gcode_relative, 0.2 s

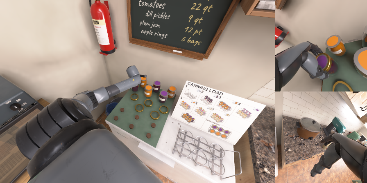R 429 -500 443, 2 -1 -100, 82 -57 2, 96, tips 17 -13 122, 29 106 123, 6 107 125, -18 107 121. L 606 503 105, -2 1 -100, -74 -67 1, 70, tips 17 -4 123, 28 -90 125, 6 -91 125, -13 -41 67. Base. Camera 110 50 741, 51 43 -75, 65 -76 0

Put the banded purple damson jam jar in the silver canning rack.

T2 G91 G1 X-0.1 Y0.5 Z0.1 A0.0 B0.0 C-0.5 S53.4
T2 M100 (thumb) 0.1 -0.7 -0.1
T2 M100 (index) -0.1 2.5 0.0
T2 M100 (middle) 0.0 2.0 0.0
